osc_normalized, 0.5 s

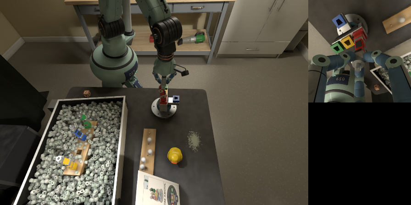R 407 -178 286, -6 3 -100, -55 -83 1, 16, tips 0 -16 145, 12 8 145, -16 8 146. Base. Camera 640 -603 802, -34 49 -81, 86 51 -5

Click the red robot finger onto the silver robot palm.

[0.000, 0.000, 0.000, 0.000, 0.000, 0.000, 0.97, 0.006, -0.006, 0.008, 0.000, 0.000, 0.000, -0.003, -0.008, -0.005, 0.000, 0.000, 0.000]
